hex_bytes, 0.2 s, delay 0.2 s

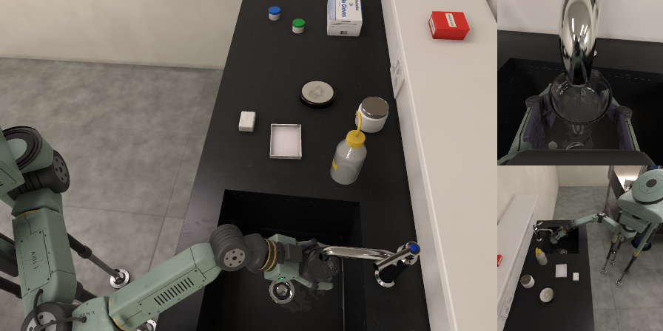R 134 777 245, 82 58 1, 1 0 -100, 68. Camera 796, -4 82 57, 100 5 0

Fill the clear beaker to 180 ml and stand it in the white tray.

7467376BF80A8017F77EA
